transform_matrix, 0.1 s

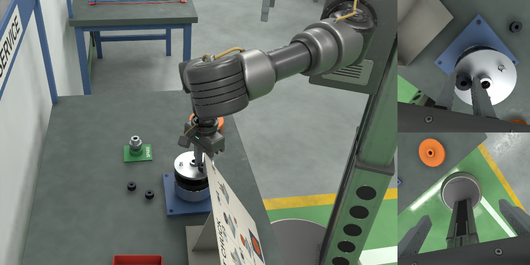R 300 -100 410, 0 0 -100, 0 -100 0, 110. L 361 371 143, 0 0 -100, 84 -54 0, 25. Base. Camera 130 1256 957, 21 -76 -61, -96 -29 3
right matrix: 1.000 0.000 0.000 0.300 0.000 -1.000 -0.001 -0.100 0.000 0.001 -1.000 0.410; gripper: 0.110
left matrix: 0.543 0.840 -0.001 0.361 0.840 -0.543 -0.003 0.371 -0.003 0.001 -1.000 0.143; gripper: 0.025
base: 0.000 0.000 0.000

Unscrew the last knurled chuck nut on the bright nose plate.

right matrix: 1.000 0.000 -0.001 0.300 0.000 -1.000 0.000 -0.101 -0.001 0.000 -1.000 0.410
left matrix: 0.468 0.884 -0.001 0.362 0.884 -0.468 -0.003 0.369 -0.003 0.001 -1.000 0.143; gripper: 0.040
